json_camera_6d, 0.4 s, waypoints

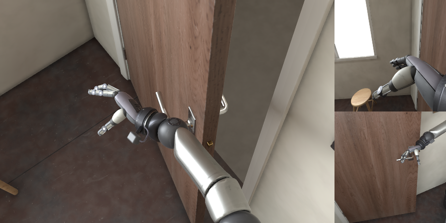R -165 1 1316, -86 26 43, -22 -96 15, 81, tips 13 -10 103, 18 89 104, 3 90 105, -11 90 102. Camera 2358, -2 -42 -91
{"arm": {"position": [-0.165, 0.001, 1.316], "rotation": [-0.454, -0.035, -0.890, -0.220, -0.964, 0.150], "gripper": 0.081, "thumb": [0.013, -0.010, 0.103], "index": [0.018, 0.089, 0.104], "middle": [0.003, 0.090, 0.105], "ring": [-0.011, 0.090, 0.102]}}

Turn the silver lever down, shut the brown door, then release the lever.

{"arm": {"position": [-0.160, 0.000, 1.321], "rotation": [-0.502, -0.054, -0.863, -0.181, -0.969, 0.166], "gripper": 0.066, "thumb": [0.013, 0.001, 0.104], "index": [0.018, 0.076, 0.105], "middle": [0.003, 0.077, 0.105], "ring": [-0.011, 0.078, 0.102]}}
